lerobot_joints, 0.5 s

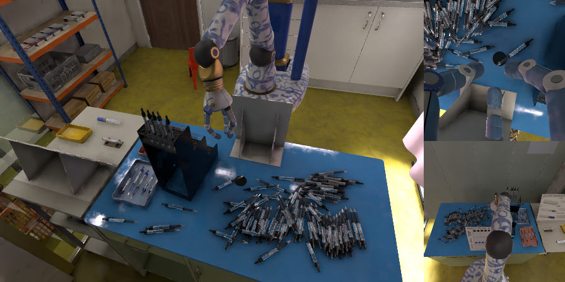R joints 9 16 2 98 23 54 92, 563 23 285, 27 30 -92, -29 -88 -37, 27, tips 0 -21 147, 19 10 146, -18 11 146. Torso joints 540. Base. Camera 1076 251 858, -60 -33 -73, -41 91 -7
{"j1.pos": 8.6, "j2.pos": 16.2, "j3.pos": 2.3, "j4.pos": 97.6, "j5.pos": 22.6, "j6.pos": 54.3, "j7.pos": 92.2, "grip.pos": 19, "thumb_x.pos": 0.0, "thumb_y.pos": -21.4, "thumb_z.pos": 146.6, "index_x.pos": 18.9, "index_y.pos": 10.5, "index_z.pos": 146.3, "middle_x.pos": -18.3, "middle_y.pos": 10.6, "middle_z.pos": 146.4, "t1.pos": 539.7, "forward.pos": 0.0, "left.pos": 0.0, "turn_left.pos": 0.0}

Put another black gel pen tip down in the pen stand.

{"j1.pos": -3.6, "j2.pos": 36.4, "j3.pos": -5.7, "j4.pos": 87.1, "j5.pos": 9.7, "j6.pos": 52.5, "j7.pos": 121.4, "grip.pos": 19, "thumb_x.pos": 0.0, "thumb_y.pos": -21.1, "thumb_z.pos": 146.7, "index_x.pos": 19.3, "index_y.pos": 10.8, "index_z.pos": 147.0, "middle_x.pos": -18.3, "middle_y.pos": 10.7, "middle_z.pos": 146.4, "t1.pos": 539.7, "forward.pos": 0.0, "left.pos": -0.2, "turn_left.pos": 0.0}
